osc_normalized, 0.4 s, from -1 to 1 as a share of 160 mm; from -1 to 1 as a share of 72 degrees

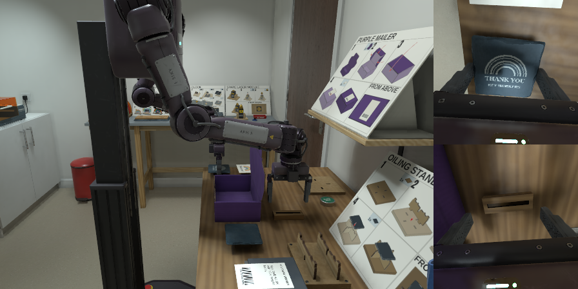R 487 -85 73, 0 0 -100, 100 0 0, 110. L 264 316 29, 0 0 -100, 1 -100 0, 99. Base. Camera 237 -971 524, 1 96 -28, 100 -1 0

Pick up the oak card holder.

[0.012, 0.008, -0.086, 0.000, 0.000, 0.000, -1.00, 0.002, 0.001, 0.118, 0.000, 0.000, 0.000, -0.63, 0.000, 0.000, 0.000]
